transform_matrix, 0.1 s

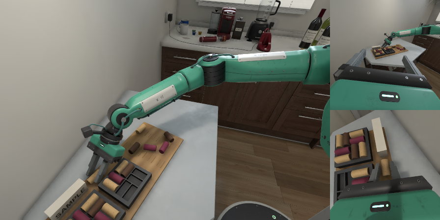R 794 40 29, 28 61 -74, 91 -41 0, 29. L 408 422 295, 68 -72 -13, -73 -67 -12, 110. Base. Camera 542 306 554, 10 -77 -63, -99 -16 4
right matrix: 0.300 0.912 0.278 0.794 0.675 -0.409 0.614 0.040 0.674 0.004 -0.738 0.029; gripper: 0.029
left matrix: 0.002 -0.733 0.680 0.408 -0.178 -0.670 -0.721 0.422 0.984 -0.120 -0.131 0.295; gripper: 0.110
base: 0.000 0.000 0.000

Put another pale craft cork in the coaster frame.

right matrix: 0.301 0.912 0.277 0.794 0.675 -0.409 0.614 0.040 0.674 0.002 -0.739 0.028; gripper: 0.015
left matrix: 0.001 -0.733 0.680 0.408 -0.179 -0.669 -0.721 0.422 0.984 -0.121 -0.132 0.295
